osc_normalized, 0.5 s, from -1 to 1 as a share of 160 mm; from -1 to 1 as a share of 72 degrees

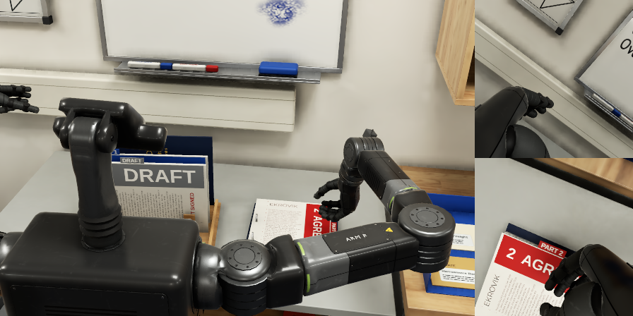R 511 -383 1008, 39 73 -56, -4 -60 -80, 15, tips 15 32 124, 21 62 125, 4 62 125, -13 63 122, -27 65 110. L 527 340 1252, 50 -81 -30, -85 -52 -1, 96, tips 15 12 123, 21 -106 124, 4 -106 125, -13 -107 122, -28 -104 102. Base. Camera -687 -277 1823, 86 8 -50, 9 -100 -1

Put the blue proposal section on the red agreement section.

[0.040, 0.473, 0.244, -0.110, -0.142, 0.208, 0.69, 0.000, 0.000, 0.000, 0.000, 0.000, 0.000, 0.000, 0.000, 0.000, 0.000, 0.000, 0.000, 0.000, 0.000, 0.000, 0.000, 0.002, -0.001, 0.000, 0.000, 0.000, -1.00, 0.000, 0.000, 0.000, 0.000, 0.000, 0.000, 0.000, 0.000, 0.000, 0.000, 0.000, 0.000, 0.000, 0.000, 0.000, 0.000, 0.000, 0.000]
